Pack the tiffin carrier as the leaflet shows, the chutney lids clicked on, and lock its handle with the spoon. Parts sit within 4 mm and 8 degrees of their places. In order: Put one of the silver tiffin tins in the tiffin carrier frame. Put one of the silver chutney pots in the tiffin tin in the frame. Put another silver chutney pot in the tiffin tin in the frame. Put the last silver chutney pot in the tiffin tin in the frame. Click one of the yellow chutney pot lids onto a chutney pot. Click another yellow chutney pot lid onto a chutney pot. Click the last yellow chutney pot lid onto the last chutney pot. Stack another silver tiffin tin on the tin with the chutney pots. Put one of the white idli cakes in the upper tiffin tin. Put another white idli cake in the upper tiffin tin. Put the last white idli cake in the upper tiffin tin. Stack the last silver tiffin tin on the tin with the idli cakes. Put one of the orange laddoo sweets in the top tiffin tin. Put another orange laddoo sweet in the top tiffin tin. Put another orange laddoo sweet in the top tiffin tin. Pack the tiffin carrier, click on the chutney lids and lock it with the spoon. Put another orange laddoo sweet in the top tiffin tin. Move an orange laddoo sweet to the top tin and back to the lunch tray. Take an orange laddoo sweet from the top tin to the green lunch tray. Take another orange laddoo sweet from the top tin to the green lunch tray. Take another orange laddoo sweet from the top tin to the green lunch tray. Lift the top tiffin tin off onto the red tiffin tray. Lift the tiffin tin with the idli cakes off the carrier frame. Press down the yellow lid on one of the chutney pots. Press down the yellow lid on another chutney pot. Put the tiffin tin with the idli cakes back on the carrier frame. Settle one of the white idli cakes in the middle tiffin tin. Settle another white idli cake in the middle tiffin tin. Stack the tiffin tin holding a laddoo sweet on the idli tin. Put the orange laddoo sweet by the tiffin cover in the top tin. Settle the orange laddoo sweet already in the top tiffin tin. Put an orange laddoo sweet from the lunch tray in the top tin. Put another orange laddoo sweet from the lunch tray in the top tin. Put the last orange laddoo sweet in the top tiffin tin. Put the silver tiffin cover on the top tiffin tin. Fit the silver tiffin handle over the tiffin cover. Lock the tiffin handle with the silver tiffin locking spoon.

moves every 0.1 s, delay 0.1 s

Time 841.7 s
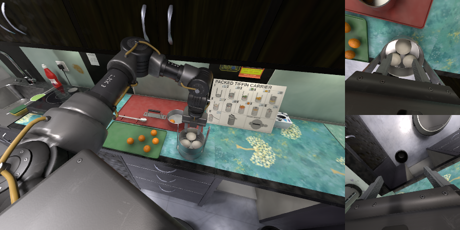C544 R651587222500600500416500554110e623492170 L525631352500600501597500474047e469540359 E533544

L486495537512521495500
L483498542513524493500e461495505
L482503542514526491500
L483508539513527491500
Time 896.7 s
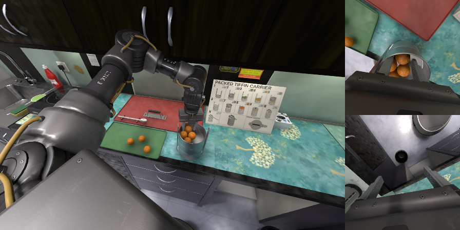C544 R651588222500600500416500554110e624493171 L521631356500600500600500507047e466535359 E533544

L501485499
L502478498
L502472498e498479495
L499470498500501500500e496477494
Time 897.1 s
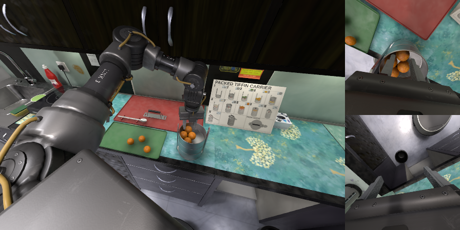C544 R651588222500600500416500554110e624493170 L522626356500600500600500507039e466532358 E533544

L492465498499504500500
L483462497499506500500
L471467496499509500500
L460479496500511500500
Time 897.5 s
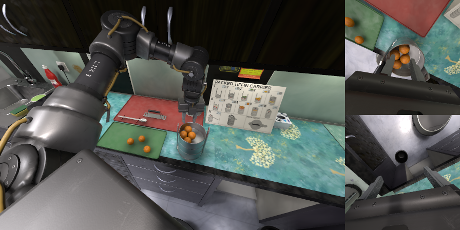C544 R651588222500600500416500554110e623493171 L519613355500600500600500503039e461522356 E533544

L451495496500514500500
L446508496501515500500
L445520494501516500500e452510501
L448527493501517501500
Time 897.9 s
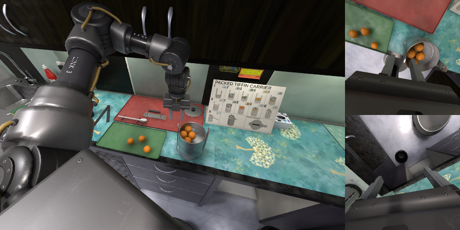C544 R651588222500600500416500554110e624493171 L502609354501600500599499486039e443520357 E533544

L452534491500516501500
L457538489500515500500
L460543488499513500500
L463545488499513500500
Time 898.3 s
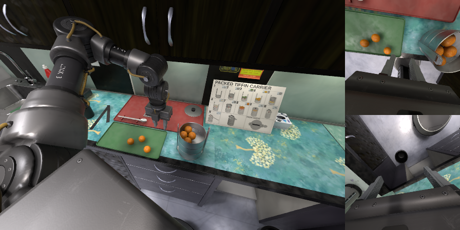C544 R651588222500600500416500554110e624493171 L483622350500600501594500465039e427528357 E533544

L464547489499511501500
L468545489500510500500
L472540489500508500500e477536496
L478532491500507500500
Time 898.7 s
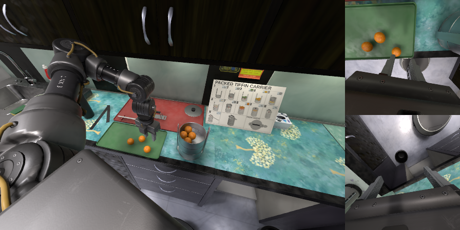C544 R651588222500600500416500554110e624493170 L469639346500600500587500451039e417542357 E533544

L485521494500505500500
L492512497
L497505499
hold
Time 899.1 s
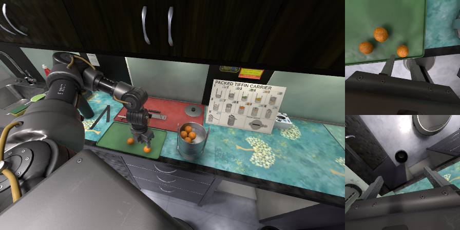C544 R651588222500600500416500554110e624493170 L463648343500600500583500445039e411550355 E533544

hold
hold
L500502500500500500509
L500505500
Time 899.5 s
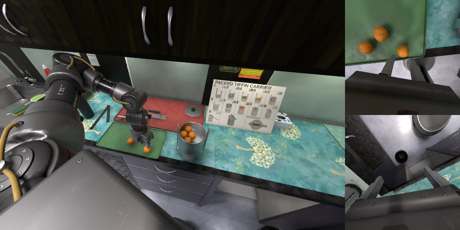C544 R651588222500600500416500554110e624493171 L462649343500600500583500445039e411550355 E533544

L501512500
L501518500
Re500499500 L500521500e501520501
L500520500e501520499
